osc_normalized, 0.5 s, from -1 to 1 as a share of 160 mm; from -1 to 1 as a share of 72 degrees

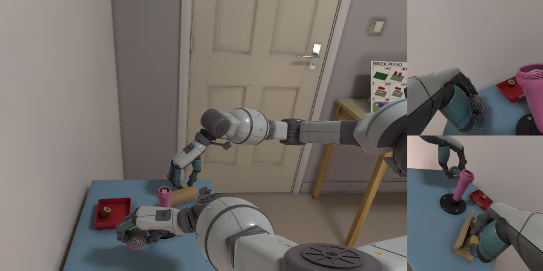R 750 -241 55, 0 0 -100, 87 50 0, 18, tips 22 40 152, 34 79 154, 9 78 154. L 847 54 79, 46 -14 -88, -88 -20 -43, 48, tips 22 -23 153, 29 -91 155, 6 -91 154. Camera 648 692 781, 4 -87 -48, -99 -9 6

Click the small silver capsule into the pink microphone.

[0.089, 0.293, 0.461, 0.001, -0.002, 0.024, 0.94, 0.006, 0.021, -0.013, -0.004, -0.012, -0.008, -0.001, -0.008, -0.010, 0.000, 0.000, 0.000, 0.000, 0.000, 0.000, 0.45, 0.000, 0.000, 0.000, 0.000, 0.000, 0.000, 0.000, 0.000, 0.000]
